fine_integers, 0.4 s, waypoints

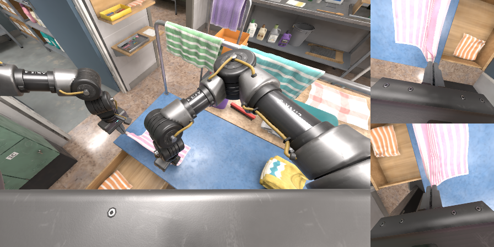R 302 73 1029, 8 12 -99, 84 -54 0, 2. L 447 304 1031, 0 0 -100, -84 55 0, 2. Base. Head 0 58. Camera 119 0 1625, 53 0 -85, 0 -100 0
30171,7346,102934,-26988,-14647,-1880,220,44736,30416,103065,-14920,27645,-17,181,0,0,0,-14,10133

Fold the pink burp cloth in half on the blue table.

30395,7227,101115,-26985,-14647,-1872,404,44927,30108,101194,-14918,27641,-17,433,1,0,-1,-3,10131
